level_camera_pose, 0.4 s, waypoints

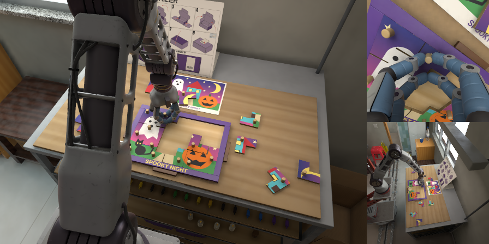R -69 755 630, 0 100 -2, 94 1 34, 7, tips 19 -10 146, 18 13 146, -18 6 144, -18 -6 144. Base. Camera 1677, -1 78 63, 100 1 0
R483689407500600498594501534007t500500500i500500500m500500500r500500500 B500500500

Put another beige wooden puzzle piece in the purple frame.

R482689408500600498594500534000t500509496i500489495m500492496r500508496 B500499500
